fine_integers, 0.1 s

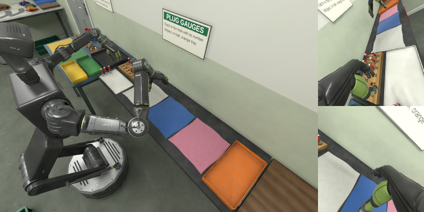R 555 -213 178, 0 0 -100, 100 0 0, 96, tips 15 -12 123, 21 106 124, 4 106 125, -13 107 122, -28 104 102. L 527 277 142, 3 0 -100, -57 82 -1, 28, tips 15 -25 124, 24 -68 125, 6 -68 125, -10 -40 66, -21 -39 60. Base. Camera 123 -766 794, 41 51 -75, 77 -64 -1
55468,-21273,17811,-22196,-22209,28,9600,1493,-1202,12307,2112,10563,12425,394,10632,12533,-1255,10667,12163,-2816,10435,10224,52657,27725,14194,-9345,29715,-93,2764,1494,-2547,12439,2371,-6797,12532,587,-6825,12523,-987,-4005,6634,-2101,-3891,5954,0,0,0

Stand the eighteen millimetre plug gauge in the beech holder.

55462,-21242,17826,-22202,-22215,16,9600,1492,-1200,12307,2112,10562,12425,393,10631,12533,-1256,10666,12164,-2816,10434,10224,50287,30365,14170,-7679,30337,62,2773,1467,-2562,12441,2387,-6819,12517,590,-6864,12513,-995,-4020,6578,-2076,-3880,5958,1,-3,0
